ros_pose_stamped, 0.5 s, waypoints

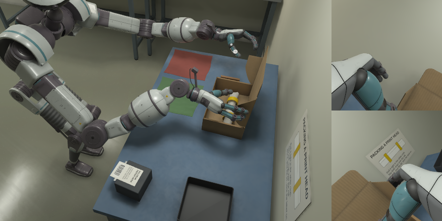R 1037 -106 1068, 81 52 -27, 54 -84 2, 118, tips 21 -11 152, 30 127 154, 5 127 155. L 1038 272 1081, 66 -66 -36, -75 -60 -28, 75, tips 21 -11 154, 30 -106 155, 6 -106 154. Base. Camera 998 -1006 1939, -20 65 -74, 96 29 0
right_pose: {position: {x: 1.0373, y: -0.1062, z: 1.0680}, orientation: {x: -0.763, y: -0.232, z: -0.580, w: 0.164}}
right_gripper: {position: 0.1176}
right_thumb: {thumb_x: 0.0211, thumb_y: -0.0107, thumb_z: 0.1524}
right_index: {index_x: 0.0302, index_y: 0.1272, index_z: 0.1544}
right_middle: {middle_x: 0.0054, middle_y: 0.1275, middle_z: 0.1546}
left_pose: {position: {x: 1.0383, y: 0.2723, z: 1.0810}, orientation: {x: 0.705, y: -0.426, z: 0.551, w: 0.132}}
left_gripper: {position: 0.0748}
left_thumb: {thumb_x: 0.0214, thumb_y: -0.0108, thumb_z: 0.1535}
left_index: {index_x: 0.0296, index_y: -0.1056, index_z: 0.1546}
left_middle: {middle_x: 0.0058, middle_y: -0.1063, middle_z: 0.1542}
base: {forward: 0.0000, left: 0.0000, turn_left: 0.000}

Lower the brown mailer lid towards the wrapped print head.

right_pose: {position: {x: 1.0400, y: -0.1075, z: 1.0698}, orientation: {x: -0.766, y: -0.232, z: -0.577, w: 0.165}}
right_gripper: {position: 0.1179}
right_thumb: {thumb_x: 0.0212, thumb_y: -0.0100, thumb_z: 0.1523}
right_middle: {middle_x: 0.0055, middle_y: 0.1274, middle_z: 0.1546}
left_pose: {position: {x: 1.0544, y: 0.2936, z: 1.0912}, orientation: {x: 0.652, y: -0.542, z: 0.519, w: 0.107}}
left_gripper: {position: 0.0745}
left_thumb: {thumb_x: 0.0213, thumb_y: -0.0105, thumb_z: 0.1531}
left_index: {index_x: 0.0296, index_y: -0.1059, index_z: 0.1546}
left_middle: {middle_x: 0.0058, middle_y: -0.1060, middle_z: 0.1542}
base: {forward: -0.0001, left: 0.0000, turn_left: 0.000}
